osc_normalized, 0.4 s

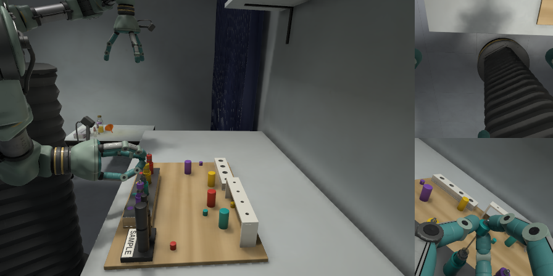R 295 -469 144, 97 -22 -11, -22 -98 2, 11, tips 0 -14 147, 12 7 146, -12 6 145. L 452 -25 360, 0 0 -100, 0 -100 0, 142, tips 0 82 147, 71 -41 147, -71 -41 147. Base. Camera 76 -1011 400, 58 74 -33, 79 -61 4

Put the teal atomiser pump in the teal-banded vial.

[0.001, -0.004, -0.062, 0.000, 0.000, 0.000, 1.00, 0.000, 0.000, 0.000, 0.000, 0.000, 0.000, 0.000, 0.000, 0.000, 0.000, 0.000, 0.000, 0.000, 0.000, 0.000, -1.00, 0.000, 0.000, 0.000, 0.000, 0.000, 0.000, 0.000, 0.000, 0.000, 0.000, 0.000, 0.000]
